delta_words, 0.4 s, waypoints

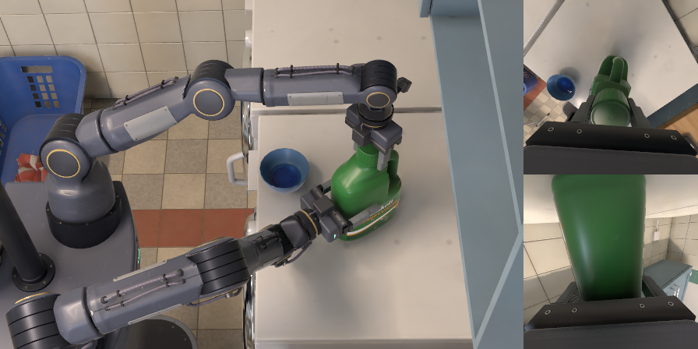R 149 1598 1023, 84 -4 54, -54 0 84, 89. L 164 1468 1033, 0 100 0, 67 0 -74, 57. Camera 1719, -3 83 56, 100 4 0

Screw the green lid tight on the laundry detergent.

R left 1 down 2 tipnear 1 ccw 1 close 8 L down 2 near 1 cw 1 close 10
